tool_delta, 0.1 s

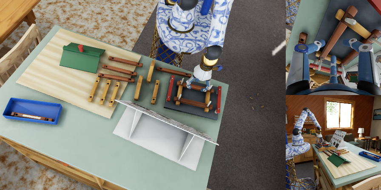R 351 954 631, -1 100 -4, -22 -4 -98, 55, tips 0 -33 147, 32 18 146, -32 19 146. Base. Camera 1022, 6 86 50, 100 -7 0

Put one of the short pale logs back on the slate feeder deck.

R479507462500499490502t500499500i501500500m500500500 B500500500
